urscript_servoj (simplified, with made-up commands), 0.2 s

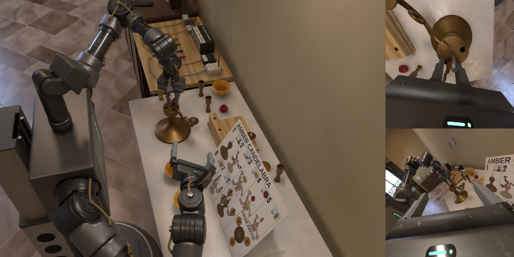R joints 46 47 -18 139 -49 4 -60, 427 -105 335, 25 97 -7, 87 -26 -42, 110. L joints 130 46 -129 122 -69 18 -139, 447 338 163, 0 0 -100, -87 48 -1, 26. Torso joints 647. Base. Camera 251 -832 1215, 16 67 -72, 97 -24 -1
right: servoj([0.8039, 0.8187, -0.3129, 2.4320, -0.8495, 0.0735, -1.0514])
right: rq_move(0)
left: servoj([2.2618, 0.8054, -2.2485, 2.1315, -1.1985, 0.3105, -2.4217])
left: rq_move(196)
set_torso([0.647])
set_base([0.000, 0.000, 0.0000])

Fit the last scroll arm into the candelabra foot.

left: servoj([2.2879, 0.8045, -2.2394, 2.1274, -1.2151, 0.3405, -2.4258])
set_base([0.000, 0.000, -0.0003])
